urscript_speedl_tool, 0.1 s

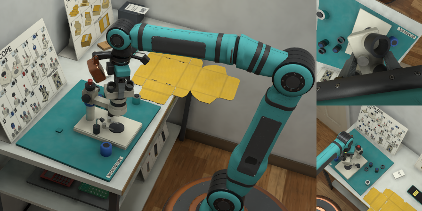R -47 946 1261, 0 100 0, 27 0 -96, 56. Camera 1158, 6 62 78, 100 -10 0

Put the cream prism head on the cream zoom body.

speedl(in_tool([0.000, 0.000, 0.000, 0.04, 0.00, 0.22]), a=5)
rq_move(149)
